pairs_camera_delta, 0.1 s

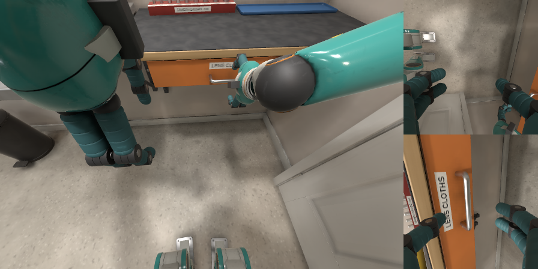R 100 -155 404, -5 -37 93, 5 93 37, 69, tips 0 -44 145, 12 43 147, -12 43 146. L -84 -17 187, -2 38 93, -8 -92 38, 69, tips 0 44 145, 12 -42 146, -12 -42 146. Base. Head -4 56. Camera 1029, 0 -56 -83

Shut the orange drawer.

R: position x=+4 y=+18 z=-18 rotation rx=-3.5 ry=+0.4 rz=-0.3 grip=+1 thumb thumb_x=+0 thumb_y=+0 thumb_z=+0 index index_x=+0 index_y=+1 index_z=+0 middle middle_x=+0 middle_y=+0 middle_z=+0 | L: position x=+0 y=+0 z=+0 grip=+1 thumb thumb_x=+0 thumb_y=+1 thumb_z=+0 index index_x=+0 index_y=-1 index_z=+0 middle middle_x=+0 middle_y=+0 middle_z=+0
